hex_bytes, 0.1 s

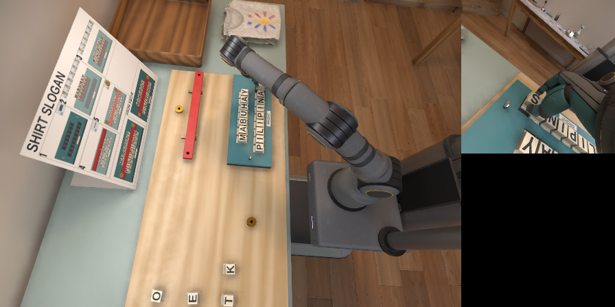R 153 673 532, 1 98 19, 100 0 -5, 10, tips 13 23 104, 13 56 105, 5 37 55. Base. Camera 739, 6 93 37, 100 -7 0

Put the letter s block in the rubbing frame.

7FC803820800800800FFF800800800800800800800800800800800800
